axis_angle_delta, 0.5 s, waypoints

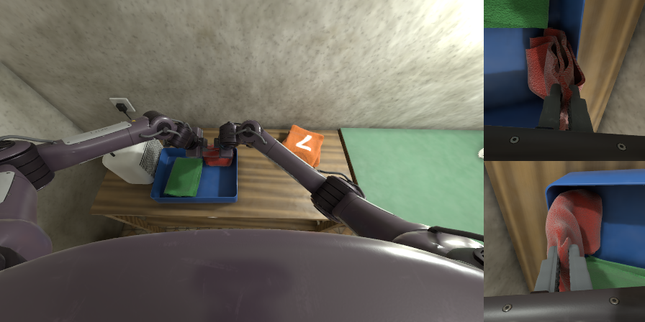R 557 80 130, 38 20 -90, -92 1 -39, 10. L 559 160 131, 38 -21 -90, 92 -1 39, 8. Base. Head 0 60. Camera 123 2 779, 50 0 -87, 0 -100 0

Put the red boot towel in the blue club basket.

right position: -9.0 0.0 -7.9; rotation: -0.03 1.00 -0.02 9.4; gripper: 0.6
left position: -9.0 0.2 -7.9; rotation: 0.03 1.00 0.00 8.9; gripper: 0.4
base: 0.0 0.0 0.0
head: 0.1 0.0
